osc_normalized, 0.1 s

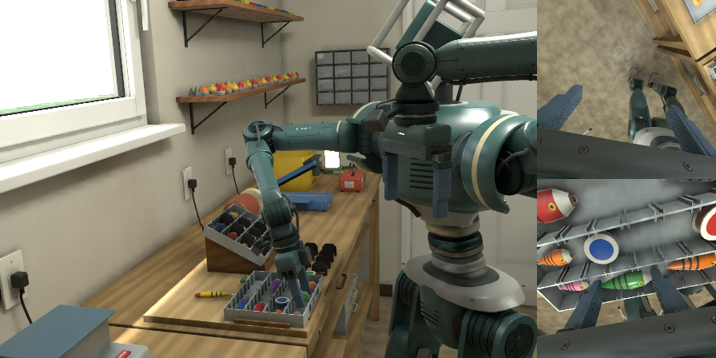R 311 -140 48, -20 17 -96, -63 -77 0, 61. L 314 274 375, 0 0 -100, 0 -100 0, 110. Base. Camera 831 946 603, -37 -90 -22, -92 39 -5

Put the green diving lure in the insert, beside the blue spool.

[0.000, 0.001, -0.012, 0.000, 0.000, 0.000, 0.07, 0.000, 0.000, 0.000, 0.000, 0.000, 0.000, -1.00, 0.000, 0.000, 0.000]
